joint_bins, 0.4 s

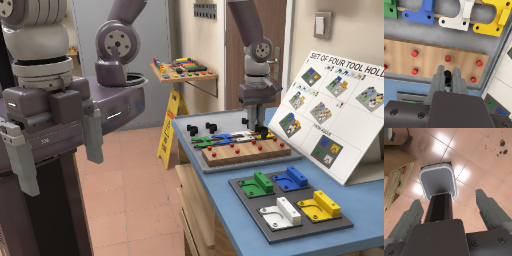R joints -7 -4 21 128 0 35 7, 312 -158 230, 0 0 -100, 0 -100 0, 94. L joints 45 28 29 99 -1 23 93, 317 452 91, 0 1 -100, 67 74 1, 14. Torso joints 781. Base. Camera 706 -377 444, -56 74 -37, 81 59 -4

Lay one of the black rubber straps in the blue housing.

128 128 128 128 128 128 128 255 77 134 125 120 128 133 183 36 128 128 128 128
